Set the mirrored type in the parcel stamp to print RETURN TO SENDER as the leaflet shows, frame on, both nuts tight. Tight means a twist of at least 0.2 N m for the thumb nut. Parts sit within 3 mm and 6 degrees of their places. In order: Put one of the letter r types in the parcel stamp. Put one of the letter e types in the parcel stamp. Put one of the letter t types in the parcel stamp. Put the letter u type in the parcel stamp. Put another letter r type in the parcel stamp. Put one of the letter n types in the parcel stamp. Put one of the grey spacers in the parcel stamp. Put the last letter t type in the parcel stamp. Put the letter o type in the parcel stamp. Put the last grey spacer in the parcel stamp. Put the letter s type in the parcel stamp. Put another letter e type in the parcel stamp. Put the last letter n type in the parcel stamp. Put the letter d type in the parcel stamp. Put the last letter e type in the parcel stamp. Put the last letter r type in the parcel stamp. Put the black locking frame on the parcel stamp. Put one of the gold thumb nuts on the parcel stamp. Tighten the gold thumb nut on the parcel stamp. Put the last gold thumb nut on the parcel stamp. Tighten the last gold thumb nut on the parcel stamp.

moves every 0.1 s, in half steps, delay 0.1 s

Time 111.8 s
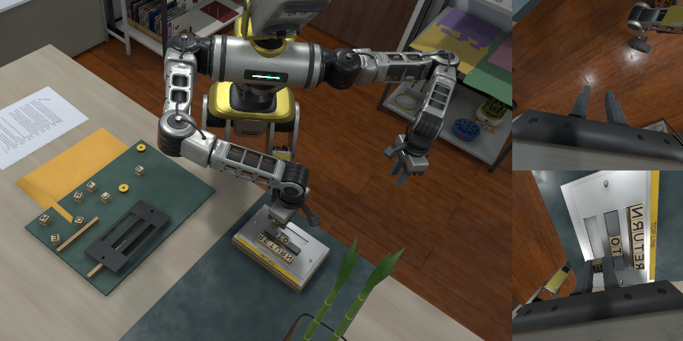C550 R554753414508599510440513421017e480693431 L634742452500600500483500599028e662690518

R500510500
R500518502
R500520502
R498516500
R496512497
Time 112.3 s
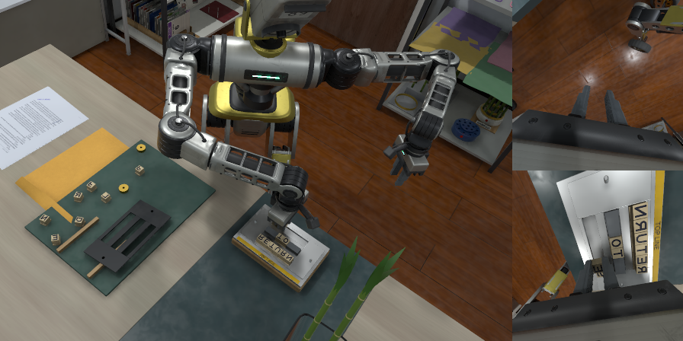C550 R554756415508599511440514421017e480694431 L634742452500600500483500599028e662690518

R497508495
R498506498495500505500e504488501
R498508500489500508500
R498510502484500512500
R498510502486500512500
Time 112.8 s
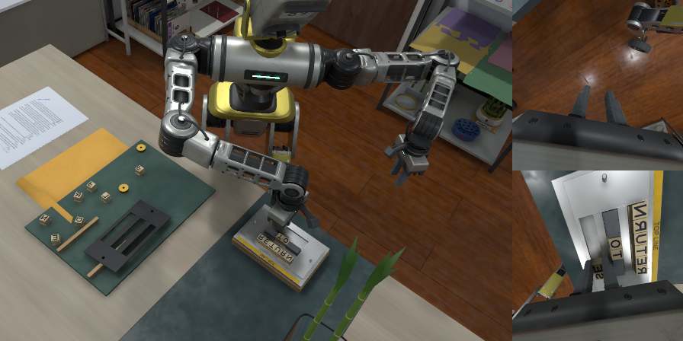C550 R553758415505600505440507420017e481693431 L634742452500600500483500599028e662690518

R498504500491500507500
hold
hold
R498500500500500500515
R498500500500500502510
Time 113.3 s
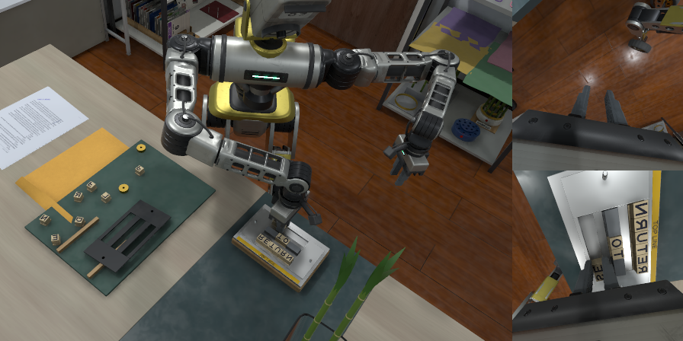C550 R553759415501600500440500420018e483692431 L634742452500600500483500599028e662690518

R500500500
R502500500500500500500
R502498500
R500488500
R498472500
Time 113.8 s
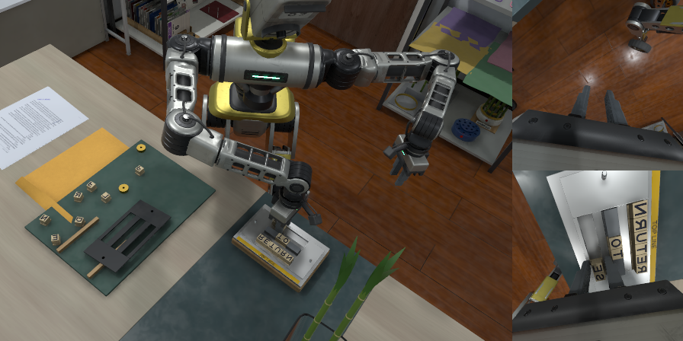C550 R553758415500600500440500420027e483691431 L634742452500600500483500599028e662690518

R486452500
R468444499500498500500
R432462498500496500500
R399486497500494500500
R383500497502494500500
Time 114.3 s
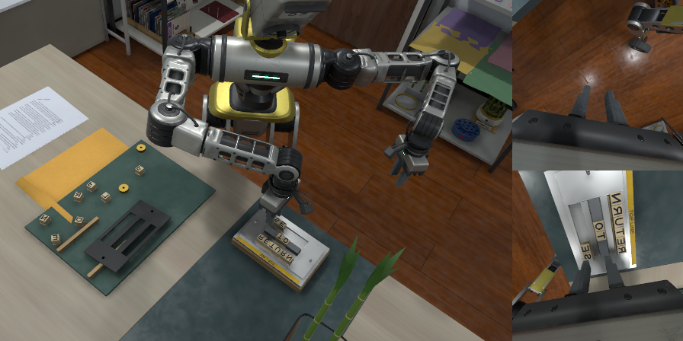C550 R542748414500600499441500419027e475686431 L634742452500600500483500599028e662690518

R381506497502494500500
R381506499500494502500
R381506499500494502500
R381504497502492500500
R381506497502492500500
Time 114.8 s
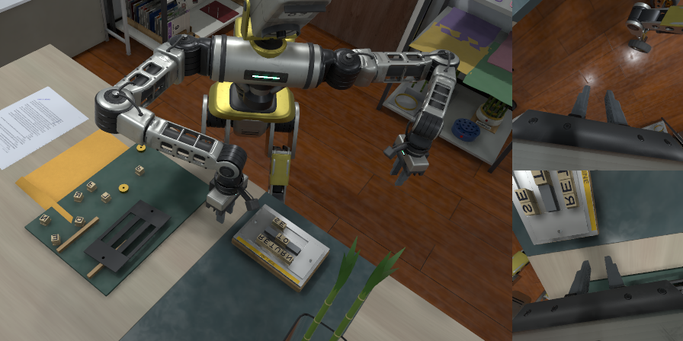C550 R509749414500600499446500416027e445686438 L634742452500600500483500599028e662690518

R381506499500494502500e412500562
R381506499500494502500e422500565
R381504497502494500500e429504568
R381506497502494500500
R383504495500494502500
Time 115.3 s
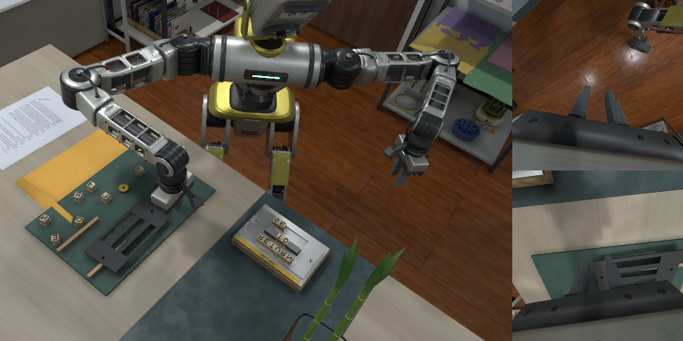C550 R477750413501600500452500412027e422687455 L634742452500600500483500599028e662690518

R383504497500494502500
R381504497500494500500
R381504497500494500500
R381504497500494502500
R381506497500494502500
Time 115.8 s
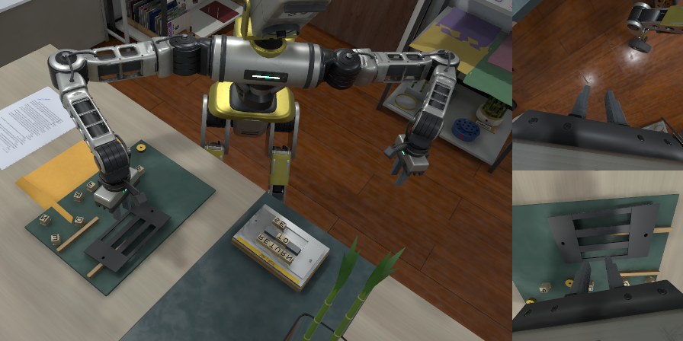C550 R444751412501600500457500410027e410690474 L634742452500600500483500599028e662690518

R381506497500494500500
R381504497500494500500
R383504497500494502500
R385506497500494502500e499498510
R399514497500494500500e502498500
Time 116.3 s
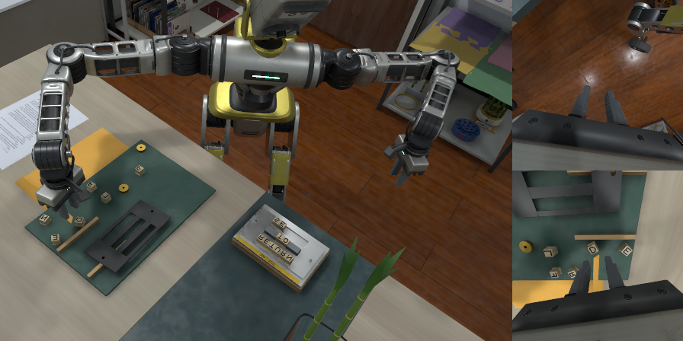C550 R412753411500600500462500408027e406692483 L634742452500600500483500599028e662690518

R419520498500494500500e503500494
R454526499
R486526498
R500518498500500502500
hold
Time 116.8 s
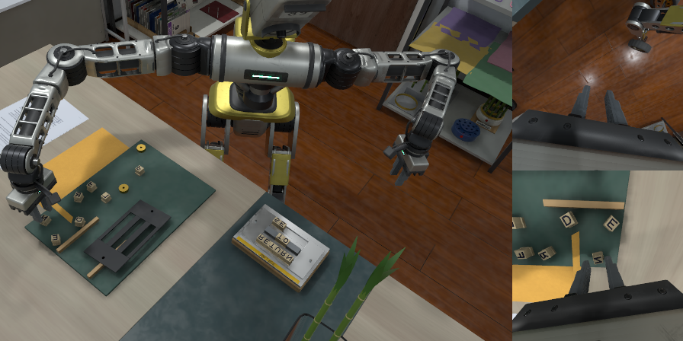C550 R397759411501600500465501406027e406693482 L634742452500600500483500599028e662690518

hold
hold
R500512500
R500524500500502500500
R500530500
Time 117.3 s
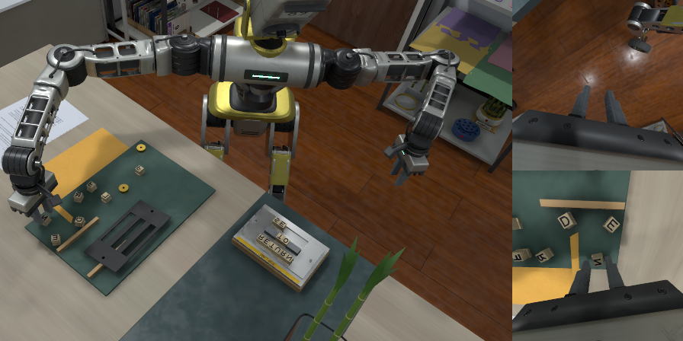C550 R397761411500600500465500406027e406693482 L634742452500600500483500599028e662690518

R500526500
R500516502
R500506500
hold
hold
R500500500500500500486
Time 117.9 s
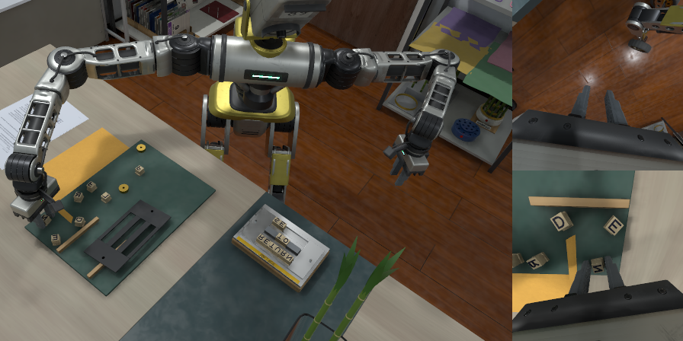C550 R397765411500600500464500407027e407694481 L634742452500600500483500599028e662690518

hold
hold
hold
R500498500
R500486500
R500470500
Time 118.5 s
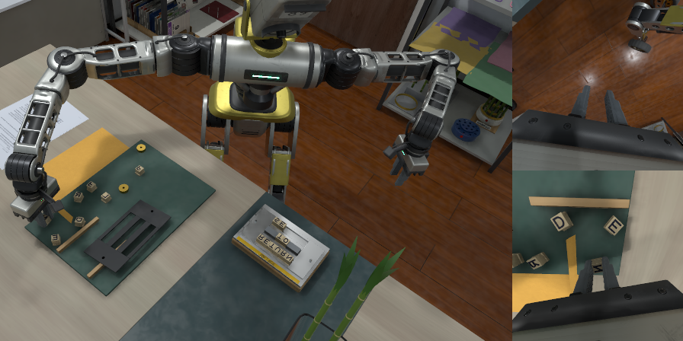C550 R397765411500600500464500407017e407694481 L634742452500600500483500599028e662690518

R506446501
R518430501500502500500
R553442500
R591466499502504498500
R613486500504506499500
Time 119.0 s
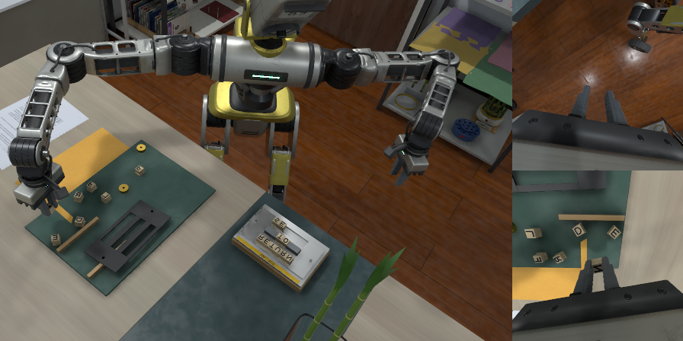C550 R406751411500600500463500407017e406692483 L634742452500600500483500599028e662690518

R621496500505506497500e509492479
R623500500503506496500e510490471
R623500500503506496500e513494466
R623500502503506496500e518492458
R623500500502506498500
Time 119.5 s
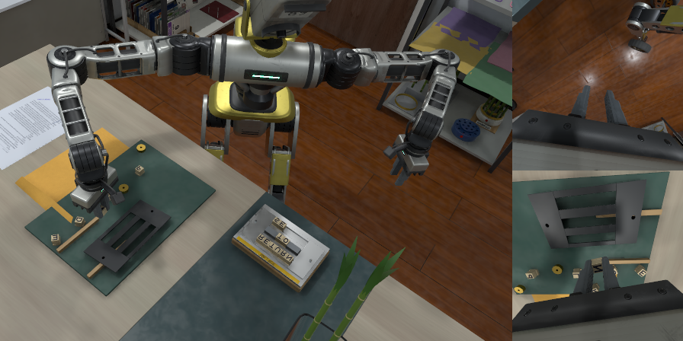C550 R439750411502600503458503409017e408690477 L634742452500600500483500599028e662690518

R623500500502506498500
R623502502505506497500
R621500502503506496500
R621498500502508498500
R623500500502508498500e560488432
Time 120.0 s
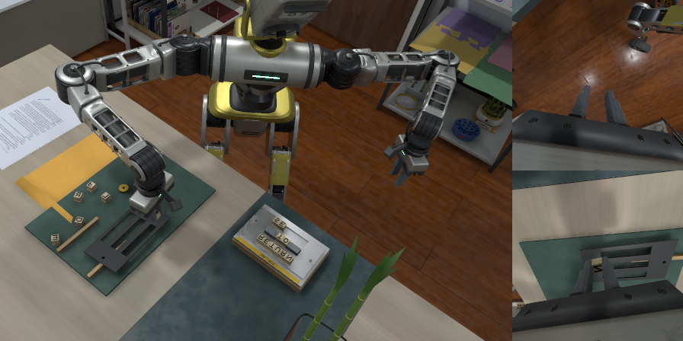C550 R472750411504600505452506412017e417689461 L634742452500600500483500599028e662690518

R623500500503506496500
R621500500503506496500
R621500500502506498500
R623500500502506498500
R623500500502506498500
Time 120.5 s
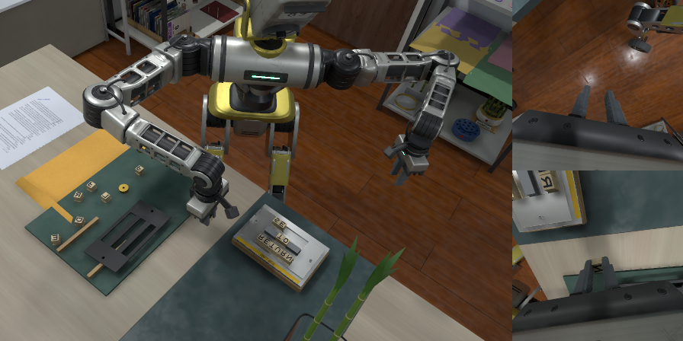C550 R506750411505600508447509416017e437687442 L634742452500600500483500599028e662690518

R621500502502506498500
R621500502502506498500e604498467
R623500500503506496500
R621500500503506496500
R609500500500506498500
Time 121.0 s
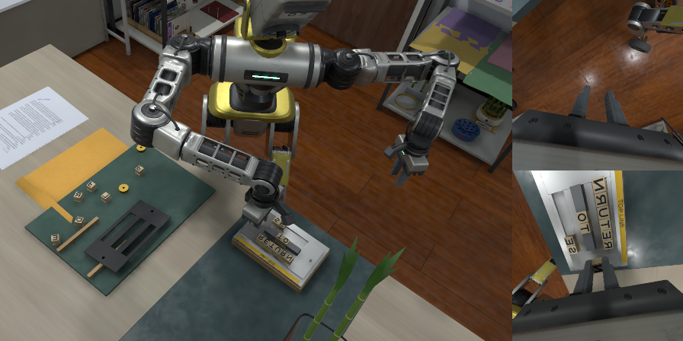C550 R540750412507599511443513419017e466688432 L634742452500600500483500599028e662690518

R593502499500504498500
R561512499500502498500
R526520500
R506514499
hold
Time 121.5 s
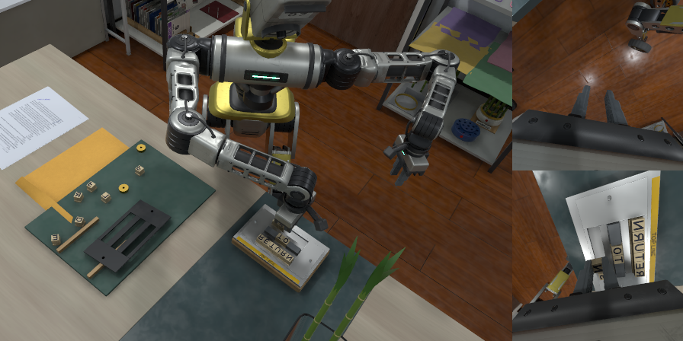C550 R557753412508599511441514421017e486691431 L634742452500600500483500599028e662690518

hold
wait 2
R498510500
R498518502
R498520502
R498516500
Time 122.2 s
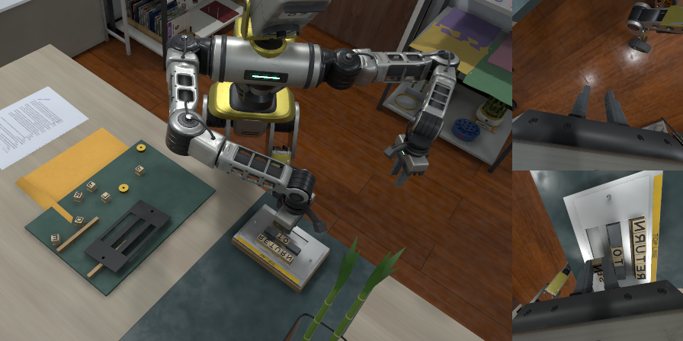C550 R557755412508599511441514421017e485692431 L634742452500600500483500599028e662690518

R498512498
R497508495
R496506497493502505500
R498506500486502510500
R498508502486500512500
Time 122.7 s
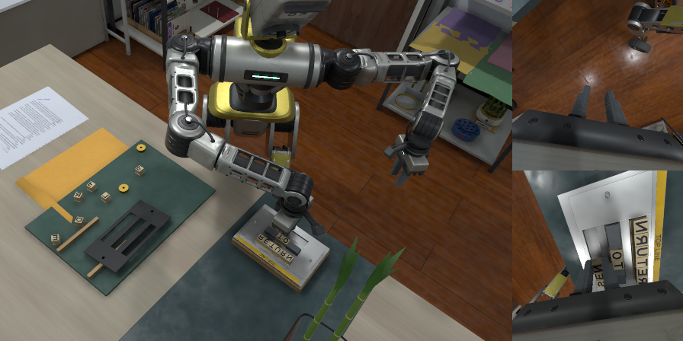C550 R557758412508599509440512421017e485693431 L634742452500600500483500599028e662690518

R498506502486500510500
R498504500491500507500
hold
hold
R498500500500500500514
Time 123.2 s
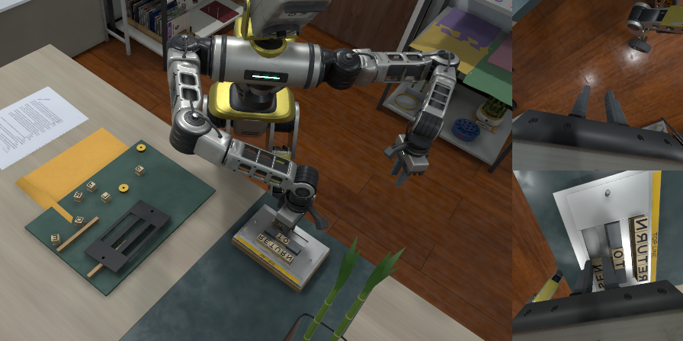C550 R557759412500600500440500420017e488691431 L634742452500600500483500599028e662690518

R498500500500500500510
hold
hold
R502492500
R502480500
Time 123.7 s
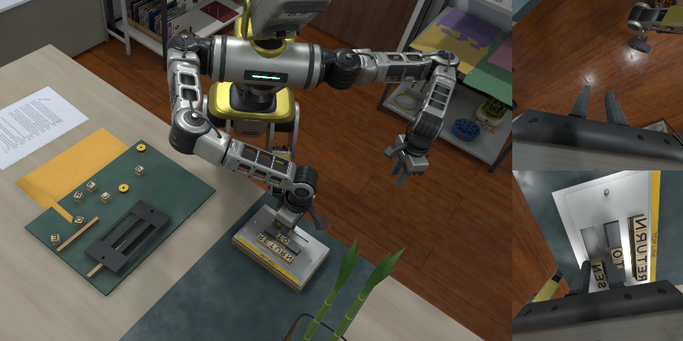C550 R556759412500600500439500420027e488691431 L634742452500600500483500599028e662690518

R490462501500502500500
R472446500500506500500
R441452500500512500500
R407476499500520500500
R383498499502526500500
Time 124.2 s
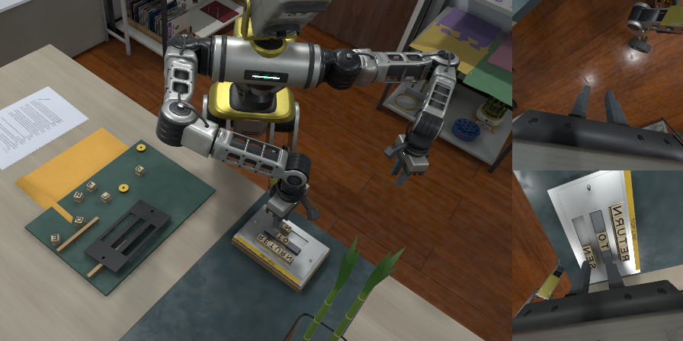C550 R547748412500600499434500425027e480685431 L634742452500600500483500599028e662690518

R377506500502528500500
R377506500500528502500e387492526
R375506498500526502500e392492535
R375506500502526500500e395498543
R375506500502528500500e402502550
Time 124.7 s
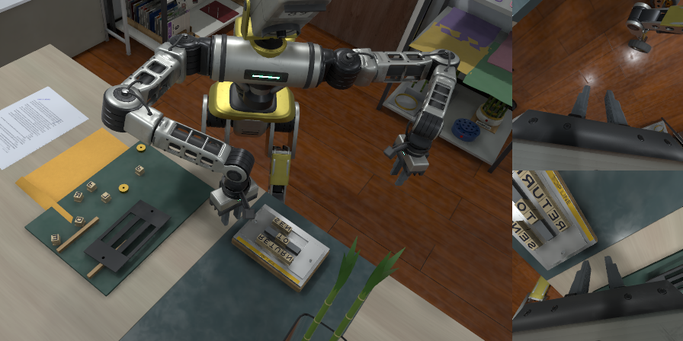C550 R513749412500600499417500444027e450682437 L634742452500600500483500599028e662690518

R377506498502528502500
R377506498500526502500
R377506500500526500500
R377506500500528500500
R377506498502528502500
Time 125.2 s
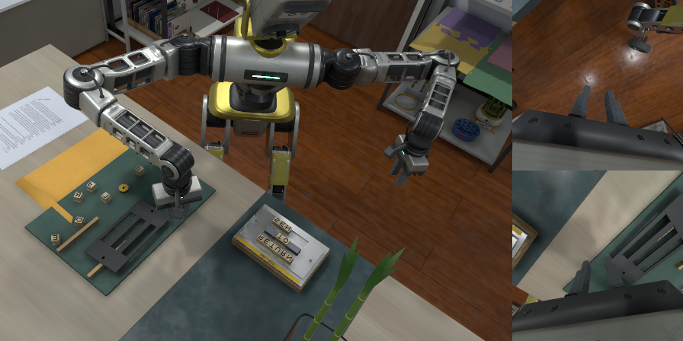C550 R479751411501600500406501467027e424684453 L634742452500600500483500599028e662690518

R375506498502526502500e450504567
R377506500500526500500
R377504498500526500500
R377504498500528502500
R377504498500528502500
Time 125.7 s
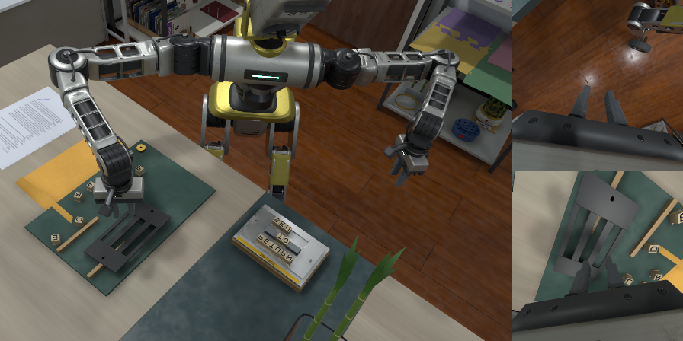C550 R445752411501600500400501492027e411687472 L634742452500600500483500599028e662690518

R383508501500526500500
R395512501500522500500
R423516499500516502500
R464524499500508502500
R490522499
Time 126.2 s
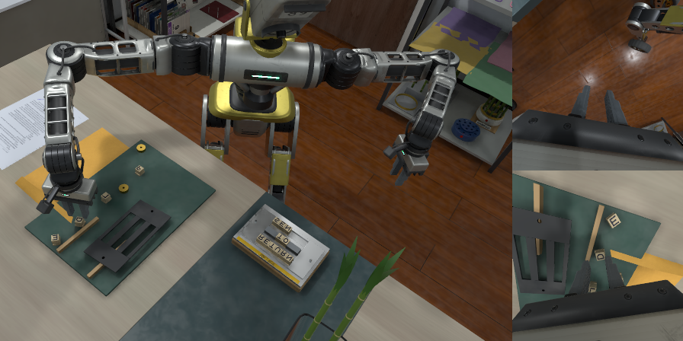C550 R419755411500600500401500512027e406691481 L634742452500600500483500599028e662690518

R498510498
R500502500
hold
hold
R500512500
R500524500
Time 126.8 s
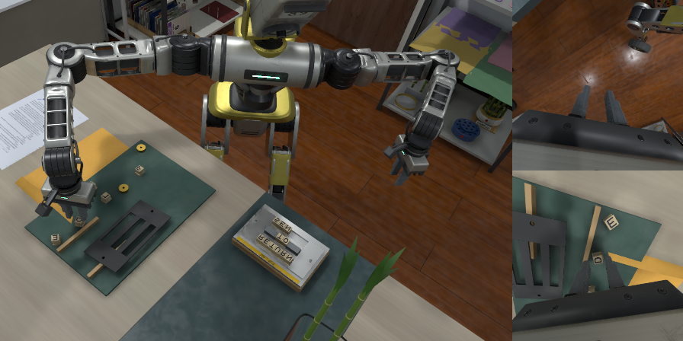C550 R419758411500600500401500512027e406691481 L634742452500600500483500599028e662690518

R500530500
R500526500500502500500
R502516500
hold
hold
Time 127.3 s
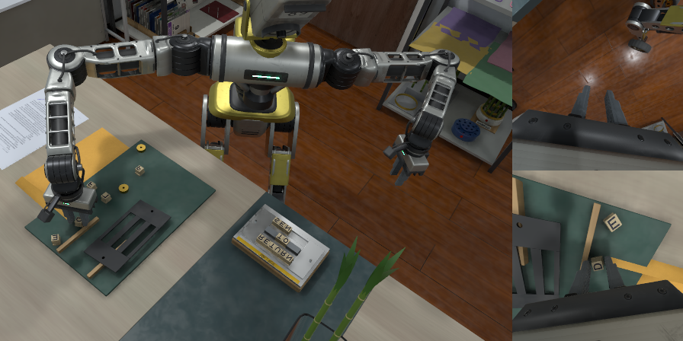C550 R419764411500600500401500513027e407692480 L634742452500600500483500599028e662690518

R500500500
R500500500500500500486
hold
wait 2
R500498500
R500488500
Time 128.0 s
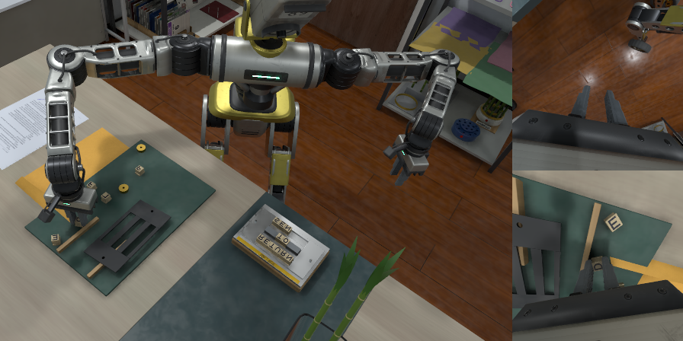C550 R419764411500600500401500513017e407692480 L634742452500600500483500599028e662690518

R500472500
R504448501500498500500
R514432500500496500500e501478504
R549442499502490498500e503482490
R585462498502482498500e510486475
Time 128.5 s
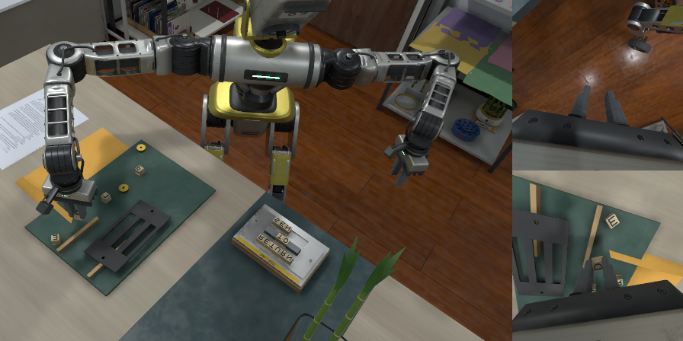C550 R420754411500600500401500512017e406690482 L634742452500600500483500599028e662690518

R607486500504476499500
R618496497502476498500
R622500498503476496500
R619500499503474496500
R619500499503474496500e540486437
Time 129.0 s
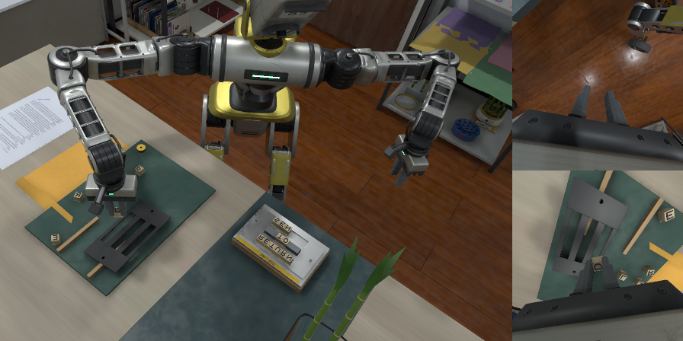C550 R448749411501600502400501491017e411687471 L634742452500600500483500599028e662690518

R622500498503474496500e548484432
R620498497501474496500e552488435
R620500497501474494500e558492436
R619500499503476494500
R620500497503476496500
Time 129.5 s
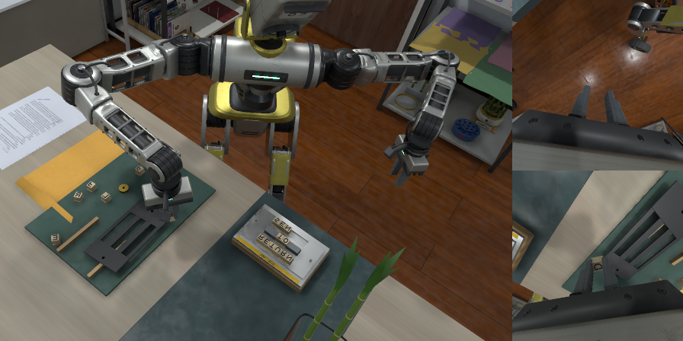C550 R481748410503600505406505467017e424684453 L634742452500600500483500599028e662690518

R620500497501474496500
R619500499501474494500
R619500499501474494500
R620500497501474496500
R620500497501476496500e602498466
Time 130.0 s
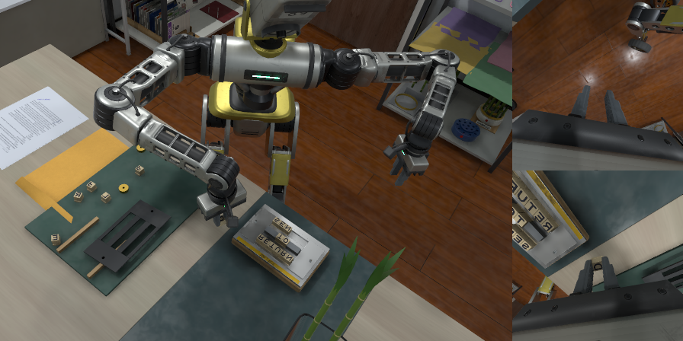C550 R514749410506600508417509445017e447684437 L634742452500600500483500599028e662690518

R619500499501476494500e603502475
R620498497499474494500
R618500497499474494500
R607502498501478496500
R589504499501482496500
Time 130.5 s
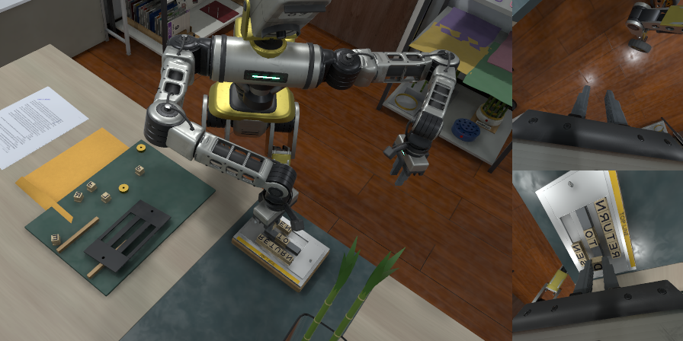C550 R547748409507599510433513427017e477686431 L634742452500600500483500599028e662690518

R557512498499488496500
R525518498
R505514497
hold
hold
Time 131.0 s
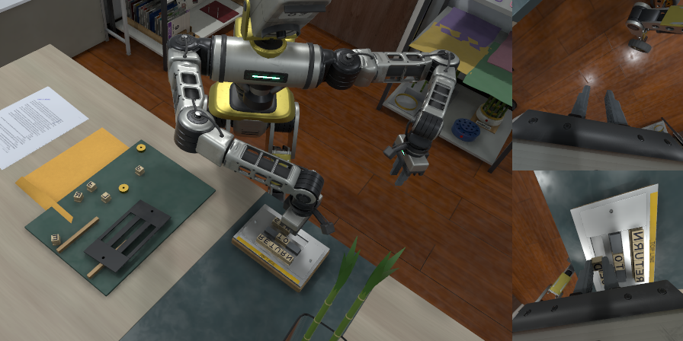C550 R561751409508599511440514421017e490690432 L634742452500600500483500599028e662690518

hold
R498508502
R498516502
R498520502
R498516500
R498512498
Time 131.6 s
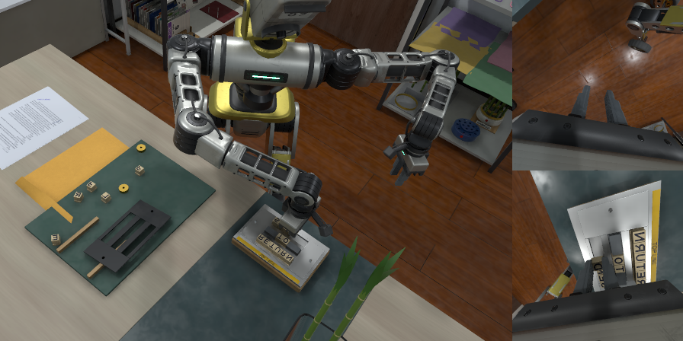C550 R560754409509599511440514421017e490691432 L634742452500600500483500599028e662690518

R497510495
R498508498493500505500
R498506502486500510500
R498506502484500512500
R500504502486500510500
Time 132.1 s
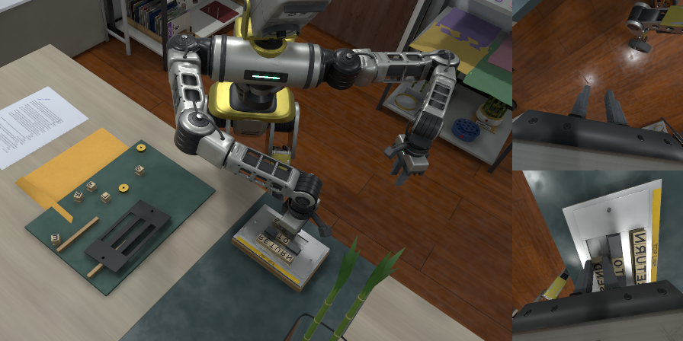C550 R560757409505600506440508421017e491691432 L634742452500600500483500599028e662690518

R500502502
R500502500498500502500
hold
hold
R500500500500500500515
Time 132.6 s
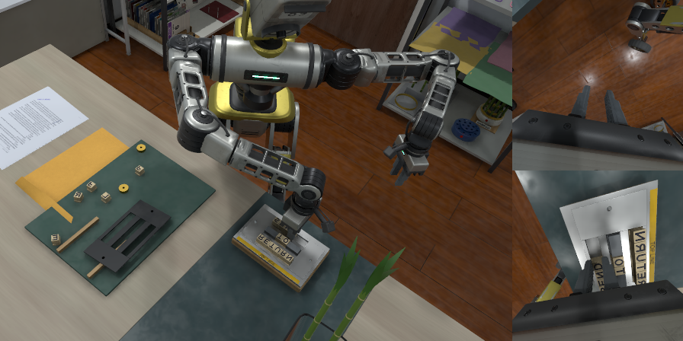C550 R560757409500600500439500420017e493689432 L634742452500600500483500599028e662690518

R500500500500500500509
hold
hold
R500494502
R500482502
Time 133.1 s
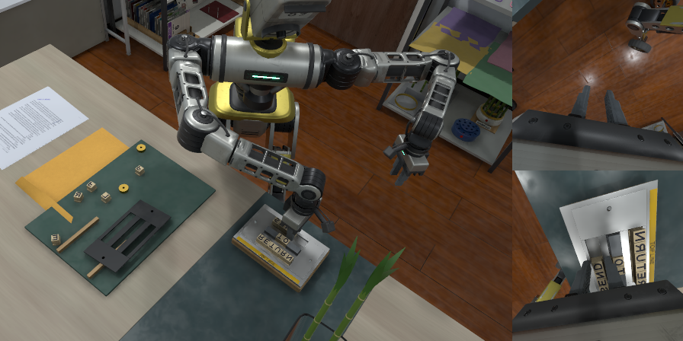C550 R560757409500600500439500420026e493689432 L634742452500600500483500599028e662690518

R492464499500502500500
R480444497500508500500
R452450495500520500500
R414476493500534502500
R390496492502544500500
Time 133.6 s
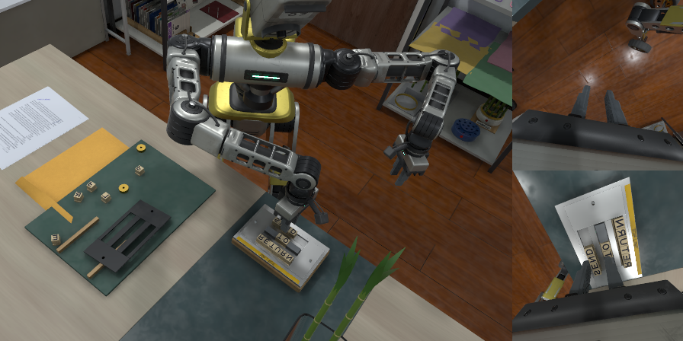C550 R552747409500600500431500427026e486683432 L634742452500600500483500599028e662690518

R382504491502548500500
R382506491500550500500
R382506491500550500500
R382506491502548500500e405490529
R382506491502548502500
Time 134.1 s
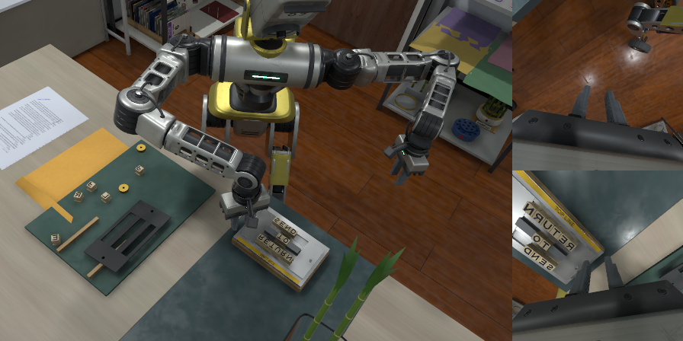C550 R520748406501600500406500466026e457681434 L634742452500600500483500599028e662690518

R382506491500548502500
R382506489500548500500
R382506489502548500500
R384506491502548502500
R384506491500548502500
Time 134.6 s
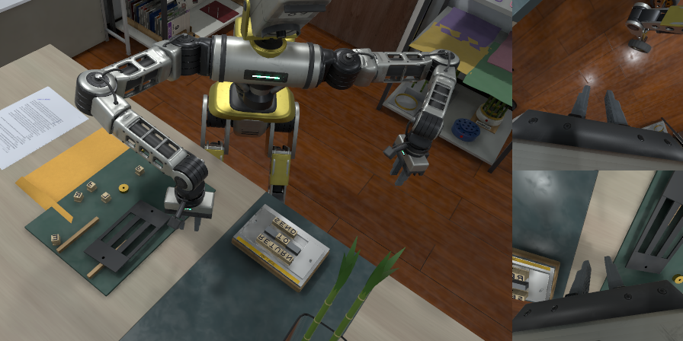C550 R488749404501600500401500511026e433681446 L634742452500600500483500599028e662690518

R382504491500548500500
R382504491500548500500e450502553
R382506491500548502500
R382506489500548502500
R382506489500548500500
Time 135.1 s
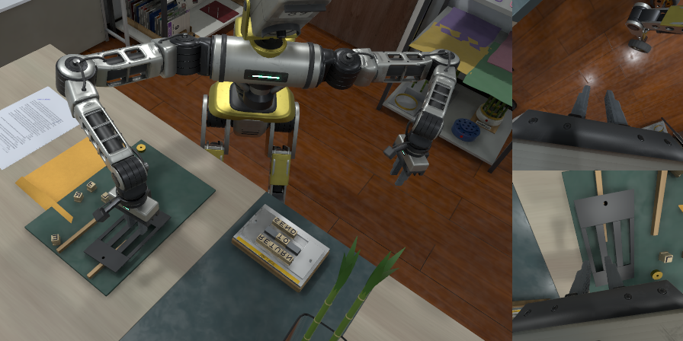C550 R456751401500600500416500554026e418683460 L634742452500600500483500599028e662690518

R384506491500548500500
R384506491500548502500
R382506491500548502500
R382504491500548500500
R392508490500544500500
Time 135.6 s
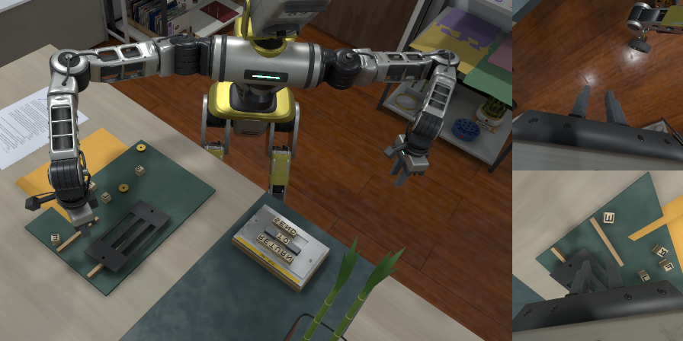C550 R423752398500600500449500586026e412687469 L634742452500600500483500599028e662690518

R408518493500538502500e503504492
R438526493500526502500e506506487
R472528496e505504491
R496524499e502504498
Re500502502
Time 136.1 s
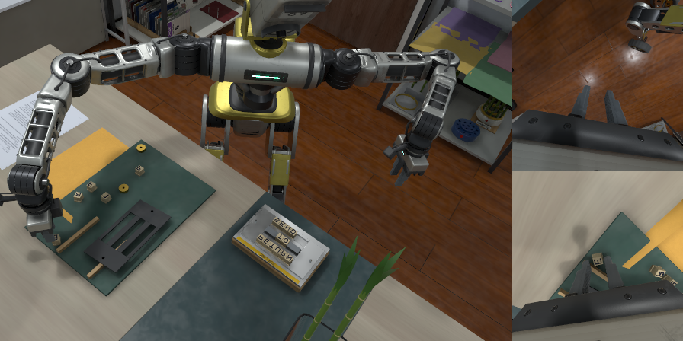C550 R406758397500600500471500596026e413689467 L634742452500600500483500599028e662690518

hold
hold
hold
R500512500
R500524500
